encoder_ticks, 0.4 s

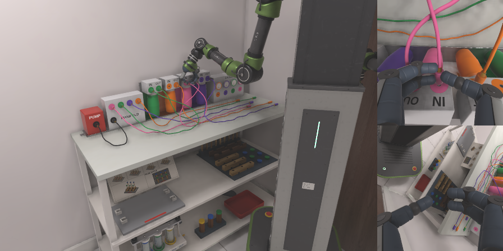R joints -19 -43 140 0 -99 -81, 169 -96 150, -13 63 -77, -11 76 64, 22, tips 0 -20 129, 12 19 131, -12 19 130. L joints 59 7 106 -37 -92 -105, 274 662 178, 15 16 -98, -74 68 0, 4, tips 0 9 126, 12 -11 130, -12 -13 132. Torso joints 758. Base. Camera -1202 175 591, 87 29 -40, 30 -95 -4
1830,1558,3645,2048,921,1130,22,0,-20,129,12,19,131,-12,19,130,2720,2133,3256,1630,1006,848,4,0,9,126,12,-11,130,-12,-13,132,758,0,0,2048

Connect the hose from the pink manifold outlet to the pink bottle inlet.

1824,1562,3644,2048,918,1136,22,0,-20,129,12,19,131,-12,19,131,2715,2177,3196,1628,1015,861,0,0,-4,119,12,1,123,-12,1,123,758,0,0,2048
